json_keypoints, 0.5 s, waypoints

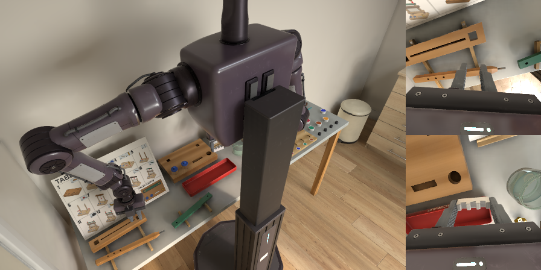R 311 -122 861, 0 0 -100, -17 -98 0, 59. L 189 402 875, 0 0 -100, -38 -92 0, 24. Base. Camera -461 451 1797, 64 -40 -66, -58 -81 -7
{"right": {"points": [310.7, -122.0, 981.4, 317.6, -83.3, 861.3, 303.8, -161.2, 861.5]}, "left": {"points": [188.6, 401.4, 995.1, 180.3, 381.1, 875.1, 197.1, 422.0, 875.1]}, "base": [0.0, 0.0, 0.000]}

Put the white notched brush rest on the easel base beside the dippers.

{"right": {"points": [353.3, -27.0, 953.5, 354.0, 7.7, 833.5, 351.9, -61.6, 833.5]}, "left": {"points": [188.6, 400.9, 995.2, 180.2, 380.7, 875.2, 197.0, 421.5, 875.2]}, "base": [0.0, -0.1, 0.000]}
